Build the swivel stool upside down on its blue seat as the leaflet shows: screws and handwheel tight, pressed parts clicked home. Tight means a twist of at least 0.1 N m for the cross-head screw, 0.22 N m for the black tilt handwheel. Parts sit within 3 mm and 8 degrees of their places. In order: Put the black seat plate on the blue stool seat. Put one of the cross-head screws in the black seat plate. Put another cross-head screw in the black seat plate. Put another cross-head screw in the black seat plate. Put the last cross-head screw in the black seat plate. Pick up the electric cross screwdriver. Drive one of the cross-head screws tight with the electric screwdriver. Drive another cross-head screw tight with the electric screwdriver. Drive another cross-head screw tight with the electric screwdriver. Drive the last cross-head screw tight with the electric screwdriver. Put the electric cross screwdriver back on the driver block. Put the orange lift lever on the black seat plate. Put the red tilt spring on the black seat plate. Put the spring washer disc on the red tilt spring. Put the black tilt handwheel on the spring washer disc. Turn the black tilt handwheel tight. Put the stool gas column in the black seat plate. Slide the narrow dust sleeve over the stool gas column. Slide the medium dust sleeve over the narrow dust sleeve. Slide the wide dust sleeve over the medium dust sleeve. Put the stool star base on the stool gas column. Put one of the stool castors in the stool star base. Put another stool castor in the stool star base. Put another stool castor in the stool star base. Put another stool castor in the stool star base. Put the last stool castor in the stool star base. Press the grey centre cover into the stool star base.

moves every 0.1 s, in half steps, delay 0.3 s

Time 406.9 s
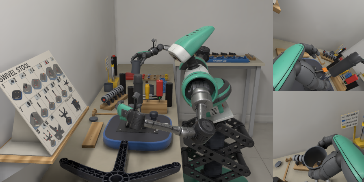C519 R496621775457558431412490547060t515506625i523581625m506581625r490542556l478541551e623611794 L492628579534514593594500465076t515499625i523408625m507408625r490460566l479461560e573652551

R522446426502470496500
R537452414505472489500
R541456409506474487500
R541458409503474488500
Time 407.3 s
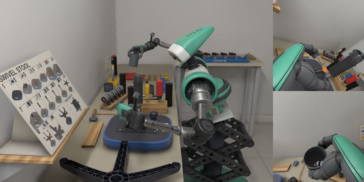C519 R495607766470553421405485526060t515506625i523581625m506581625r490542556l478541551e612618799 L492628579534514593594500465076t515499625i523408625m507408625r490460566l479461560e573652551

R541460409503472488500
R541460409505472489500
R540460408505472489500
R539462405505472489500
